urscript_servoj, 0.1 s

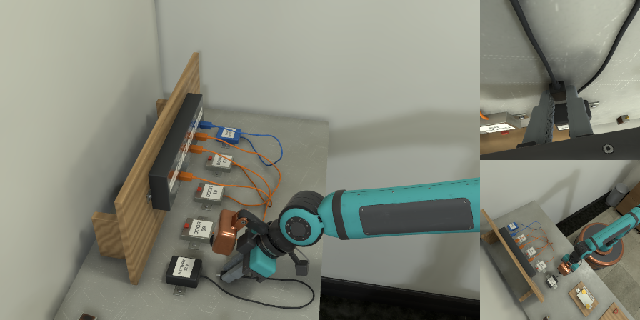R joints 24 -4 117 17 29 -26, 680 -246 19, 61 -12 -78, 19 98 0, 16. Camera 754 387 849, -11 -76 -64, -99 12 2
servoj([0.4275, -0.0631, 2.0499, 0.3031, 0.5111, -0.4585])
rq_move(219)

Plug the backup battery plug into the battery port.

servoj([0.4263, -0.0672, 2.0412, 0.2945, 0.5232, -0.4487])
rq_move(255)
